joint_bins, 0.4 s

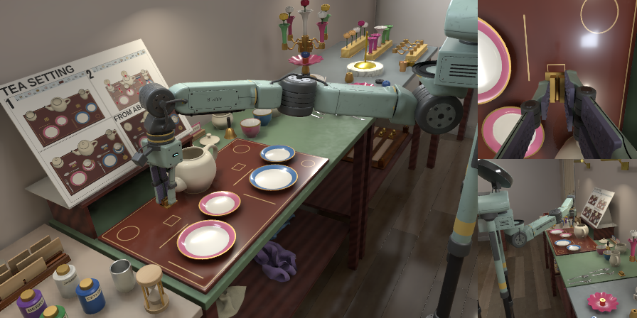R joints -24 100 -84 34 -86 95 -26, 750 489 87, 1 11 -99, 100 -9 0, 16. Torso joints 545. Base. Camera 120 1090 643, 49 -72 -49, -85 -51 -9

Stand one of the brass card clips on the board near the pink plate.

130 124 126 132 127 124 129 17 128 128 128 128
